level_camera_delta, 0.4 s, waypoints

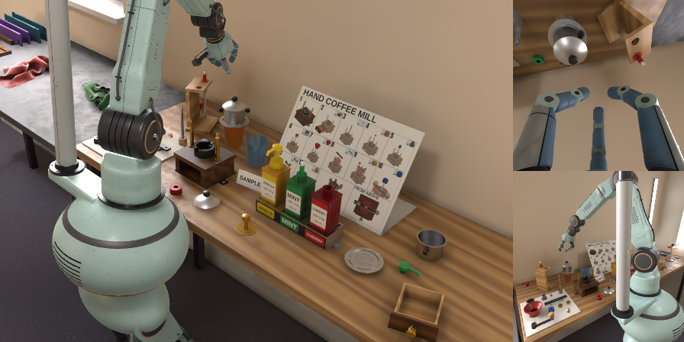R -77 749 1821, 19 81 55, -26 -50 82, 31, tips 0 -24 146, 21 12 147, -20 12 146. Base. Camera 1036, 1 53 85, 100 -3 0

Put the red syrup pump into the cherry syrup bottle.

R438523622489477477501t500500500i501500500m500500500 B500500500
